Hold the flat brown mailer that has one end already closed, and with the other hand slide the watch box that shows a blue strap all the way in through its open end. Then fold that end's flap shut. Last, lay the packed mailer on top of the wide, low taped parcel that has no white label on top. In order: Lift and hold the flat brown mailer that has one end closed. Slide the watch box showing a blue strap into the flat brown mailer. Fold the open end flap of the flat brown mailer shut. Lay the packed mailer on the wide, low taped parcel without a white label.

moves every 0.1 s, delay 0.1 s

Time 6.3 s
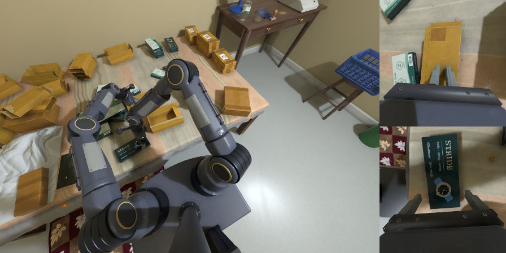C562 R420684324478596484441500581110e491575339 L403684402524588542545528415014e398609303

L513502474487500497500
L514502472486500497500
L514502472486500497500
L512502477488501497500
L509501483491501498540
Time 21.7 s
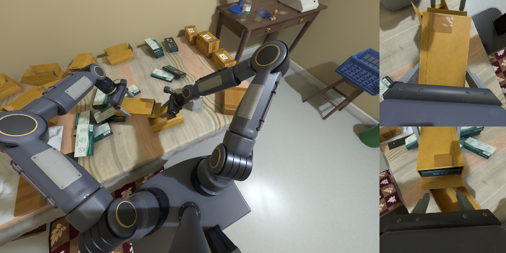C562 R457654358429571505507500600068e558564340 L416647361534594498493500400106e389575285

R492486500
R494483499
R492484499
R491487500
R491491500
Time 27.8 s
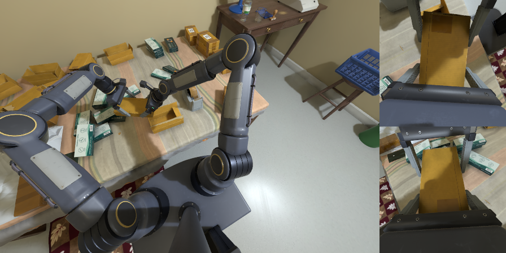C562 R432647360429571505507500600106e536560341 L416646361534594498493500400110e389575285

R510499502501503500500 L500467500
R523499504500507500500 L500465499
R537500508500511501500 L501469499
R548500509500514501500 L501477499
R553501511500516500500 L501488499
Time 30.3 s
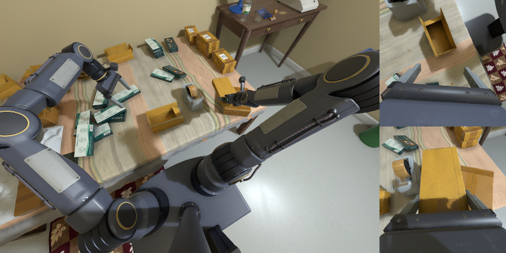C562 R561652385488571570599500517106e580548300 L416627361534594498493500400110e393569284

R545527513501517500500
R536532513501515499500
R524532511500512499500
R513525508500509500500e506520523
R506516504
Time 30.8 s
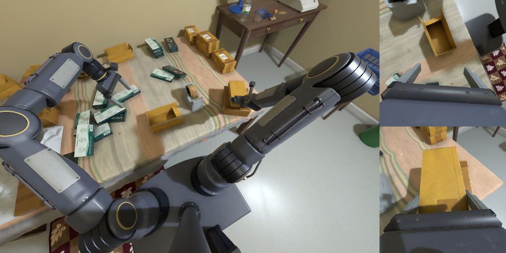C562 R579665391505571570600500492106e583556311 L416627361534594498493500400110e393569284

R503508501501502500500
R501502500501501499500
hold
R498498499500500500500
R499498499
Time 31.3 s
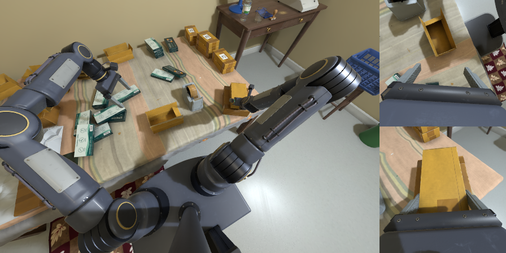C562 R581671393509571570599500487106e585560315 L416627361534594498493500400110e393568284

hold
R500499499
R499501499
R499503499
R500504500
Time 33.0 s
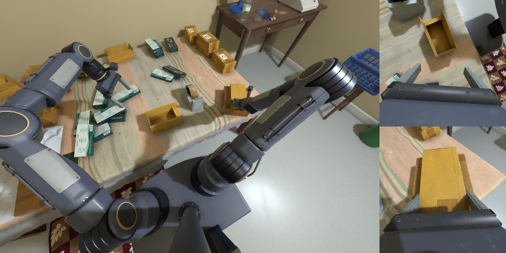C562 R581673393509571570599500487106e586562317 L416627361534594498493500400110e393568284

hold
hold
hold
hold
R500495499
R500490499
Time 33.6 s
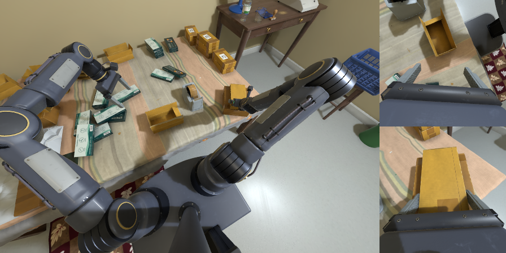C562 R580673393509571570599500487110e586562317 L416627361534594498493500400110e393569284

R500481498
R500471499
R500463499
R499458499
R500461499
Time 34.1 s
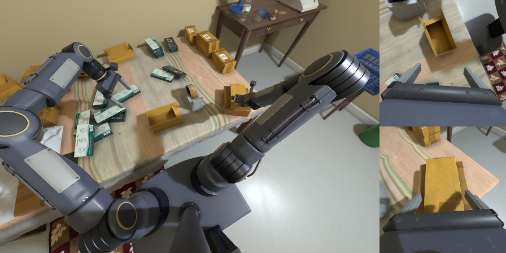C562 R581662393509571570599500487110e581554311 L416627361534594498493500400110e393569284

R500470499
R500480500
hold
R500497499
hold
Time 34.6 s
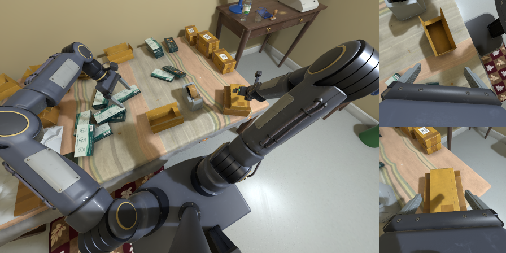C562 R581649393509571570599500487110e574545304 L416627361534594498493500400110e393569284

hold
hold
hold
hold
hold
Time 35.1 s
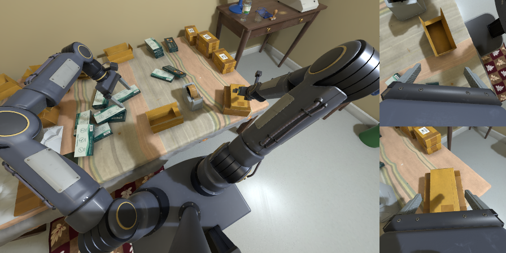C562 R581649393509571570599500487110e574545304 L416627361534594498493500400110e393569284

hold
hold
hold
hold
hold
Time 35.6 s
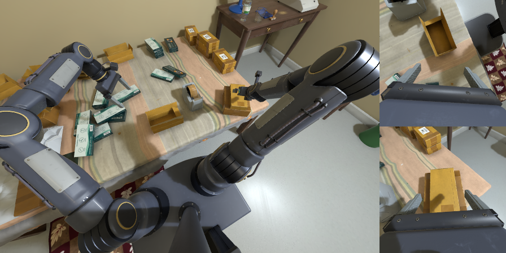C562 R581649393509571570599500487110e574545304 L416627361534594498493500400110e393569284

done
